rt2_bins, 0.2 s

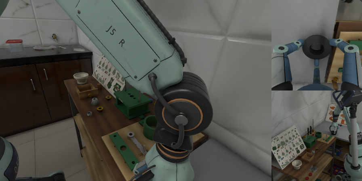R 357 -379 38, 1 0 -100, 50 87 0, 77, tips 0 -47 147, 41 23 146, -40 23 147. Base. Camera 196 -485 394, 51 73 -45, 83 -55 4

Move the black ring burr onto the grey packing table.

0 128 128 128 128 128 128 143 128 125 129 133 131 130 124 131 130 128 128 128
